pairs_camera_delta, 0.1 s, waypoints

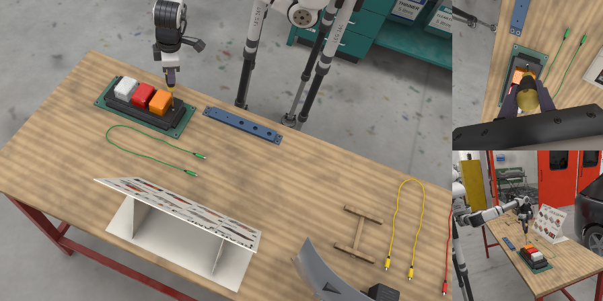R -166 -228 1148, -9 50 86, 15 86 -49, 31. Base. Camera 1106, 8 -51 -86

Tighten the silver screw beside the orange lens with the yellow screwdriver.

position x=+0 y=+2 z=+3 rotation rx=+0.7 ry=-4.5 rz=-7.8 grip=-9 | base forward=+0 left=+0 turn_left=+0.0
